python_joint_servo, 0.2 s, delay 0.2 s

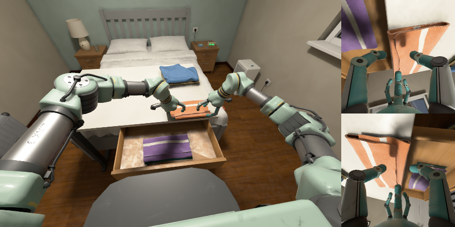R joints 57 47 -56 81 -125 90 27, 586 -279 893, 19 37 -91, -89 46 0, 59, tips 0 -38 147, 33 19 146, -32 19 147. L joints 90 2 -114 70 -97 50 82, 588 -112 893, 19 -38 -91, 89 46 -1, 59, tips 0 38 146, 32 -19 146, -32 -19 146. Torso joints 401. Base. Head -8 48. Camera 105 -13 1434, 66 -9 -75, -14 -99 0
right.servo_j([1.003, 0.818, -0.970, 1.422, -2.177, 1.565, 0.465])
right.gripper.move(0.059)
right.move_thumb(0.000, -0.038, 0.147)
right.move_index(0.033, 0.019, 0.146)
right.move_middle(-0.032, 0.019, 0.147)
left.servo_j([1.565, 0.038, -1.982, 1.219, -1.694, 0.869, 1.432])
left.gripper.move(0.059)
left.move_thumb(0.000, 0.038, 0.146)
left.move_index(0.032, -0.019, 0.146)
left.move_middle(-0.032, -0.019, 0.146)
torso.move(0.401)
base.move(0.000, 0.000, 0.000)
head.move(-0.141, 0.836)

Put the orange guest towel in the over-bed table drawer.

right.servo_j([0.976, 0.782, -0.973, 1.333, -2.171, 1.514, 0.419])
right.gripper.move(0.060)
right.move_middle(-0.033, 0.019, 0.146)
left.servo_j([1.503, 0.011, -1.985, 1.133, -1.688, 0.848, 1.383])
left.move_index(0.033, -0.018, 0.146)
head.move(-0.142, 0.836)
